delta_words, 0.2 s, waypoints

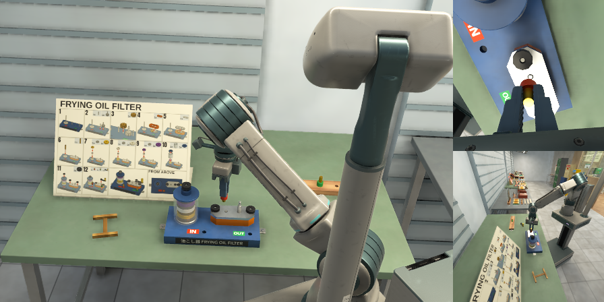R 32 920 1219, 1 100 0, 28 -1 96, 11. Base. Camera 1060, 2 54 84, 100 -4 0

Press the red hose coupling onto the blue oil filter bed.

R left 40 down 21 near 41 tipaway 0 close 11 B500500500
